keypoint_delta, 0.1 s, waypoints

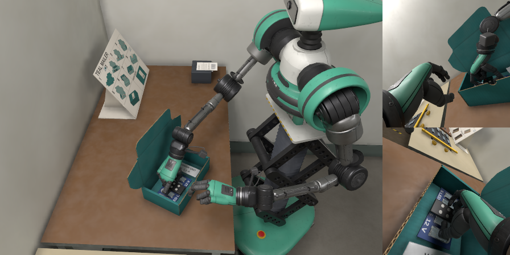R -90 1015 683, 1 100 -1, -54 0 -84, 27, tips 15 18 106, 17 75 107, 6 45 63, -10 43 56, -22 42 50. L 6 889 563, -71 69 11, 69 72 -9, 39, tips 15 -20 124, 24 -74 125, 7 -74 126, -10 -40 66, -21 -39 60. Base. Camera 1028, -1 71 71, 100 2 0

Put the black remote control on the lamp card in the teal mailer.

R501472499505501507496501493t500494503i499506504m500498507r500498505l500498505 L499500500501501501501501501t500500500r500500500l500500499 B500500500
